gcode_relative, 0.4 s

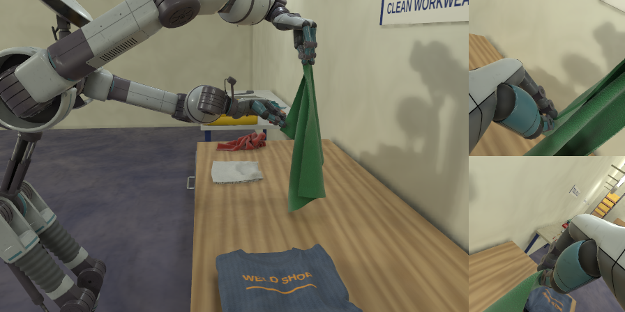R 878 -106 1340, 13 -33 -94, 35 -87 35, 0, tips 21 48 154, 31 64 155, 6 63 154. L 819 -46 1130, 76 -46 -45, -54 -84 -5, 0, tips 20 -48 153, 32 -61 155, 6 -62 155. Base. Camera 542 -1377 1417, 8 95 -29, 100 -8 0

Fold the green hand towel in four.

T1 G91 G1 X-16.0 Y-2.2 Z-0.2 A-0.5 B-0.2 C8.6 S0.0
T2 G91 G1 X-6.7 Y20.4 Z16.8 A7.1 B0.9 C-5.2 S0.0
